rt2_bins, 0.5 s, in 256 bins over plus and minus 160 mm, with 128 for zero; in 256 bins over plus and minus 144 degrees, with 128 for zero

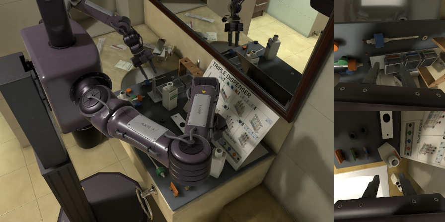R 422 -342 230, 24 -19 -95, 97 2 24, 46. L 476 269 106, 23 -47 -85, 96 -2 27, 46. Base. Camera -50 -778 1080, 35 58 -73, 86 -51 1

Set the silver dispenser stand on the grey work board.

0 128 128 128 128 128 128 148 119 116 137 141 105 86 149 128 128 128
